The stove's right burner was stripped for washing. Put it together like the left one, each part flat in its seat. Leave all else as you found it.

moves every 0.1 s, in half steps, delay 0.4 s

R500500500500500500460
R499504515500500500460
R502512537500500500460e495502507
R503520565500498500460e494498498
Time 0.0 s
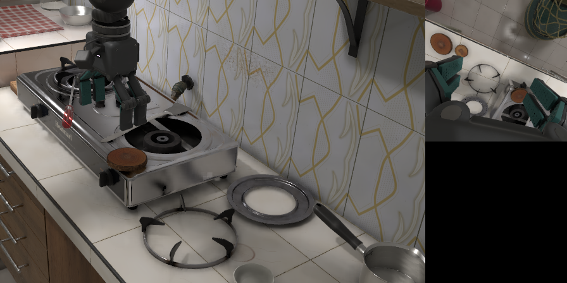C528 R465618491499600500431499572112e360513525

R503526586500498500464e496500501
R504532597500498500500e500500500
R504534601e504506512
R505534599503498499500e507506509
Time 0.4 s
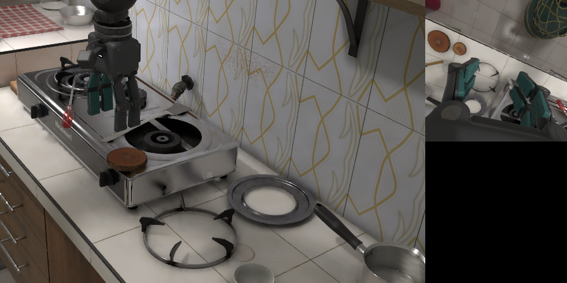C528 R465620496499600500430499572064e360513526

R504534601503498499500e512508508
R504534601e514512515
R504534601500498500500e520510509
R506534602501496498500
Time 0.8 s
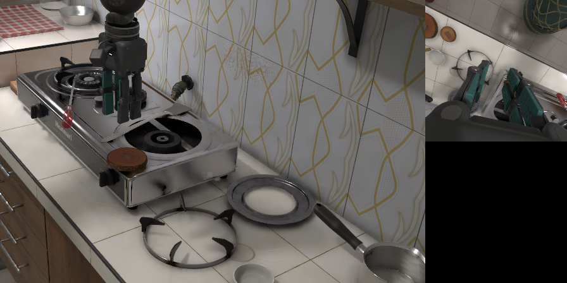C528 R466627517499600500429500571036e360514528

R505534599e518522526
R503536599502498501500e528518516
R504536601502498501500e532518511
R507536600503498499500e537518509
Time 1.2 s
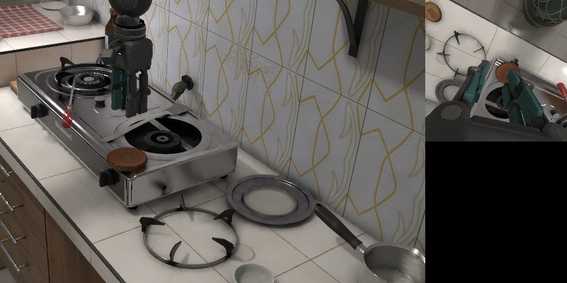C528 R467634539499600499428500570036e363517531

R505536599503498499500e531526521
R505536599e535528521
R504538601500498500500e537532522
R506538598500496500500e530540534
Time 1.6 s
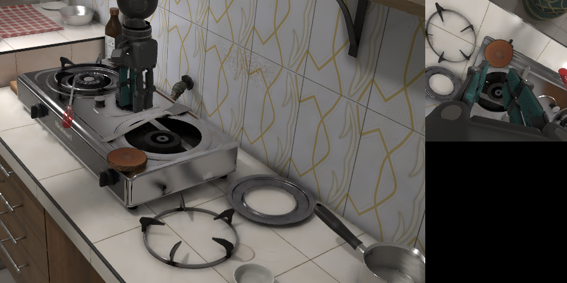C528 R468642561499600500427500568036e368521536

R506540596e534540531
R504542597503498499500e537540526
R505542593503498499500
R504538578
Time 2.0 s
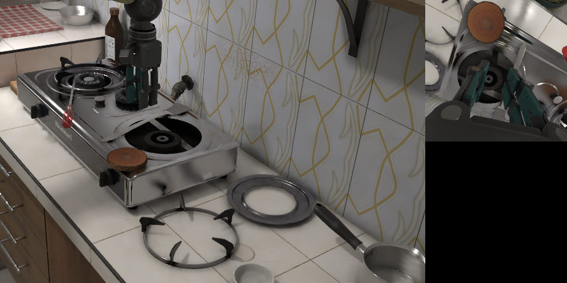C528 R469650583499600499426500567036e375528541

R503532556
R502522530
hold
hold
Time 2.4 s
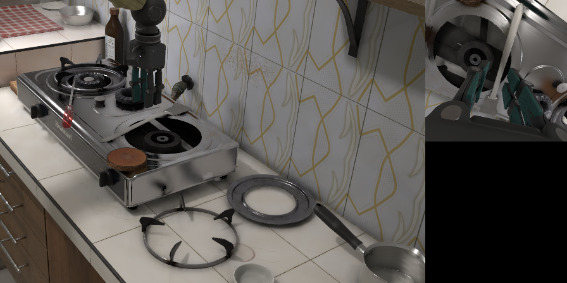C528 R470659603500600499425500566036e382538549

hold
R498502499500498500500
R499520496
R499538491500498500500
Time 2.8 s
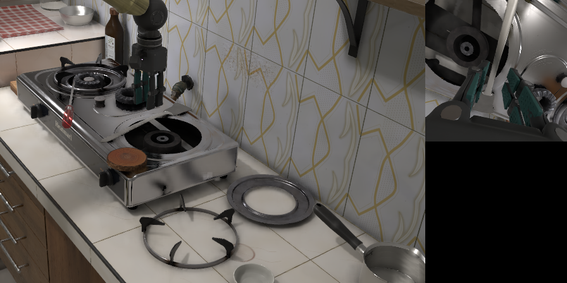C528 R471663609500600500425500566036e384543553

R499546491
R500542494501496498500
R499532497
R498522499500500500500
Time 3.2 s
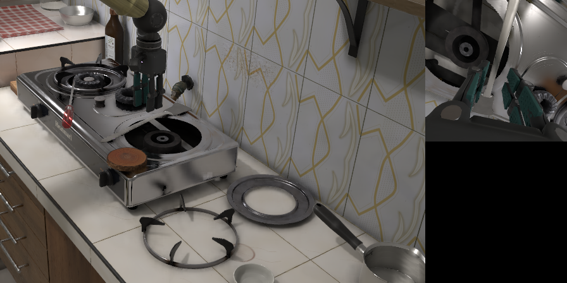C528 R471666608500600500424500565036e385544553

R498510499
hold
hold
R500500500500500500471
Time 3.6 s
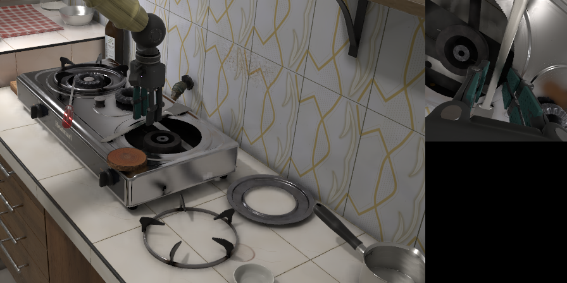C528 R471674607500600500423500564036e387547554

R500500500
hold
hold
R497498501
R491492507
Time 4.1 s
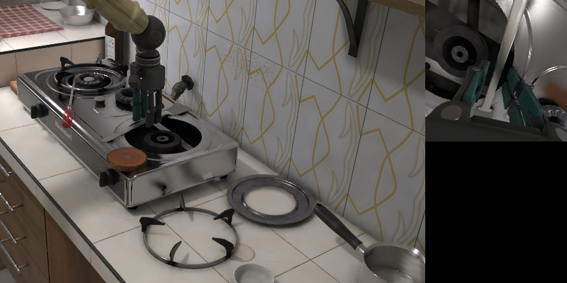C528 R470675607500600500423500564034e388547554

R482486515
R468488525e489488496
R459496532e491490497
R467506527
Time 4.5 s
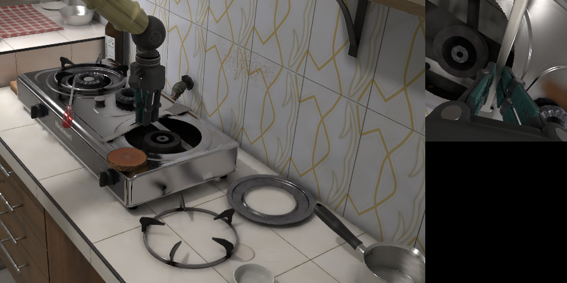C528 R470675607500600500423500564014e388547554

R479512518
hold
hold
hold
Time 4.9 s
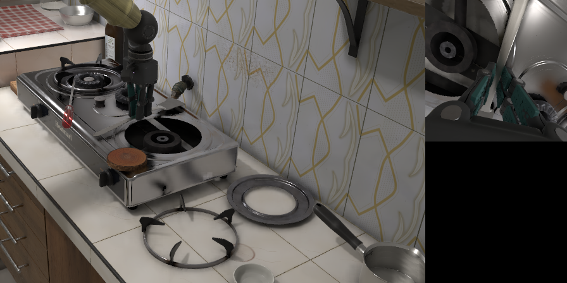C528 R464673612500600500423500564014e385545554

hold
R499500502500500500516
hold
hold
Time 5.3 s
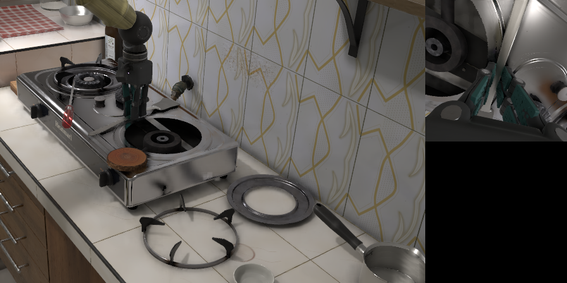C528 R462675614500600500423500564014e384546556

hold
R498496499
R497476501
R492452506500500500522e501472473
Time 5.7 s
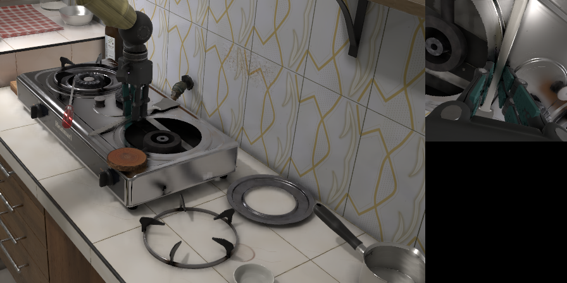C528 R462675614500600500423500564030e384546556

R469438523e489464473
R445436542e476464479
R427450557500502500500e476472485
R420464563e480480491
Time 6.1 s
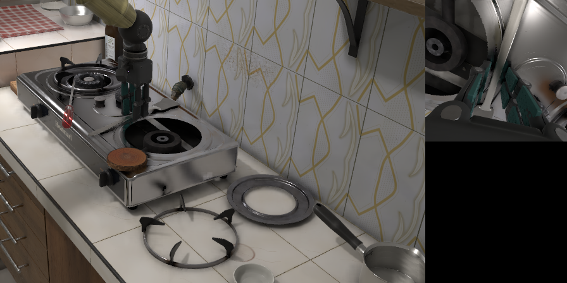C528 R461673614500600500423500564030e383545555

R418488562e488492498
R424510558e488506511
R447530541e502514513
R474538520502502501500e521514505
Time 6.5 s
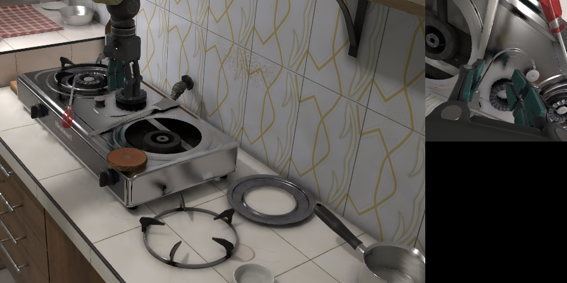C528 R451660622500600500424500564052e380538550

R494524504e522508497
hold
hold
hold
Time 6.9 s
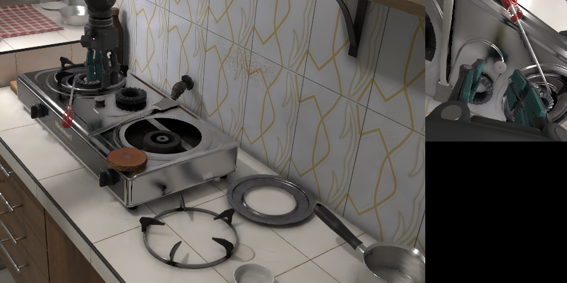C528 R435662634501600499424501565052e377538552

R501518498
R499534497
R499540497
R499534497
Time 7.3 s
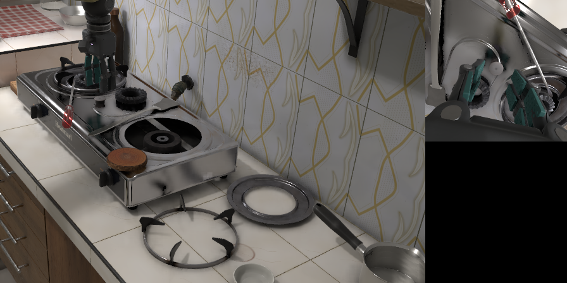C528 R435665635500600500424500565052e380539551

R499528497
R498520499
R500512500
hold
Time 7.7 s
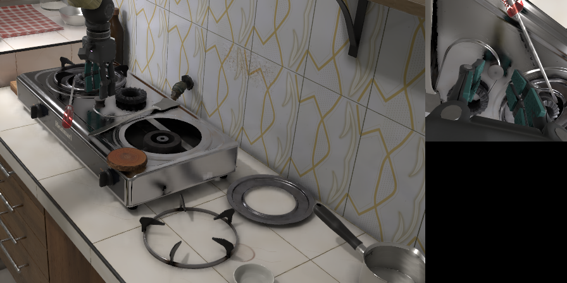C528 R435671635500600500424500565052e381541553

hold
R497498501500500500464
hold
hold
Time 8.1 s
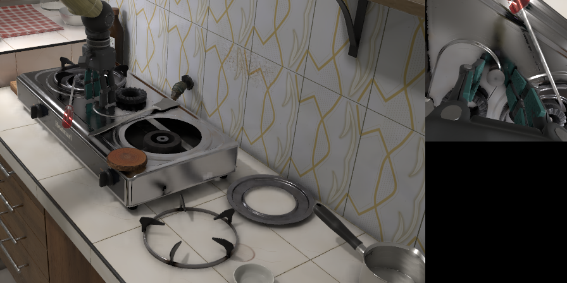C528 R434675634500600500424500565052e382544554

hold
R501496498
R500478500
R503456497
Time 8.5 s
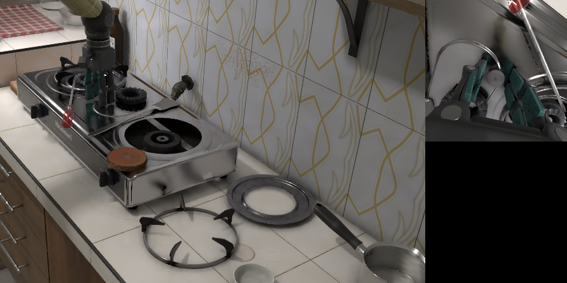C528 R434675634500600500424500565036e382544555

R523448478
R546450459
R564466444499500502500
R571482436
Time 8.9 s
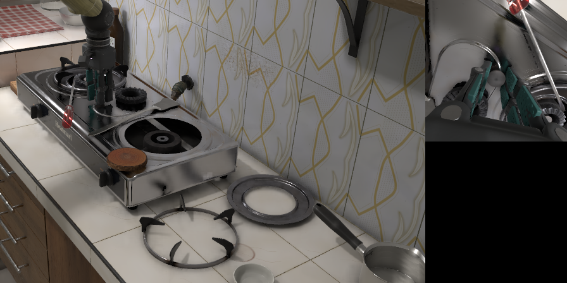C528 R434674634500600500424500565029e382543554

R575492433
R575496433
R575502433
R577506434
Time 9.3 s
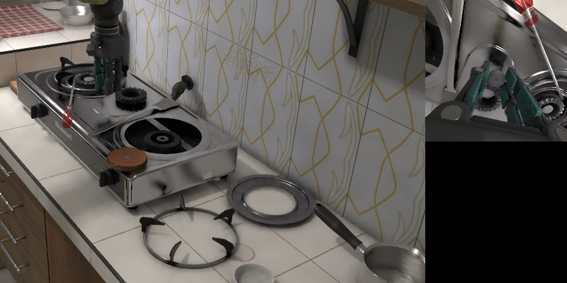C528 R443664627500600501424499565029e385537546

R574512435
R574516435
R569524437
R562530444
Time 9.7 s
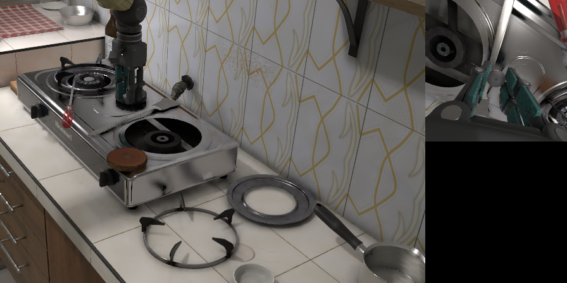C528 R460663612499600500424499565029e395536537

R544534460
R524530479
R509518493
hold
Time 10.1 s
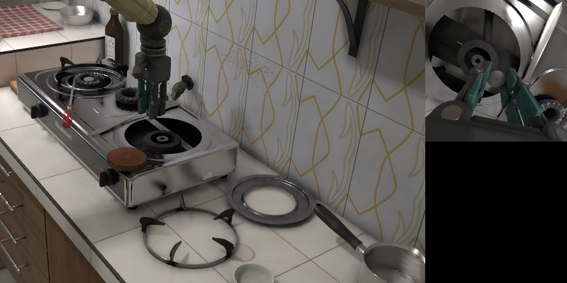C528 R476666598499600501424499565029e406539529

hold
hold
hold
hold
